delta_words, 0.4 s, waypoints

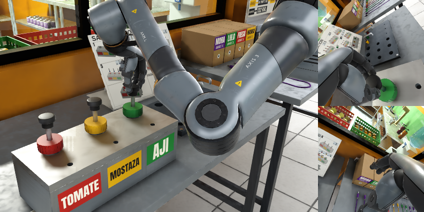R 350 77 1351, 0 100 -1, -49 1 87, 96, tips 17 -13 122, 29 106 123, 6 107 125, -18 107 121. L -62 330 825, -1 100 0, -39 -1 -92, 27, tips 16 -23 123, 25 -67 125, 6 -67 124, -14 -43 56. Base. Camera 543, 1 43 90, 100 -3 0

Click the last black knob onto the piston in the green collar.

R left 3 away 1 tipaway 0r500500500 L left 1 up 18 tipaway 0 close 15t504469490i499516495m500516494r500501501 B500500500
